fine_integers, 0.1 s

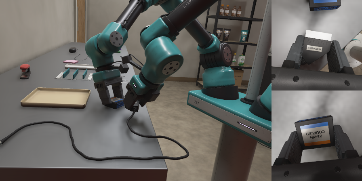R 650 -87 883, -17 33 -93, 89 46 0, 59. L 622 26 908, 13 -53 -84, -97 -22 0, 46. Camera 953 607 1151, -47 -83 -29, -88 47 7
64974,-8718,88300,-14595,-23888,-2816,5925,62226,2561,90848,21217,-16936,6344,4568

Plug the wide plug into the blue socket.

64970,-8718,88297,-14596,-23888,-2812,4946,60972,996,90847,22706,-15371,6783,3566
